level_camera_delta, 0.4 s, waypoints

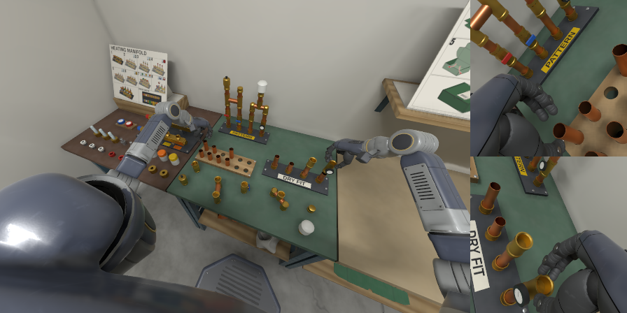R 386 493 372, 0 100 0, -39 0 92, 22, tips 14 27 124, 24 63 125, 7 65 125, -10 43 56, -22 42 51. L -153 543 560, 0 100 0, -70 0 -72, 31, tips 15 -24 124, 24 -70 125, 6 -70 125, -10 -40 66, -22 -39 60. Base. Head 22 51. Camera 1446, 0 78 63, 100 0 0

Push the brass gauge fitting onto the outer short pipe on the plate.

R500506500499501502485t501515496i498492498m500493497r500500500l500500501 L500510500500500500501t500500500i500500500m500500500r500500500l500500500 B500500500
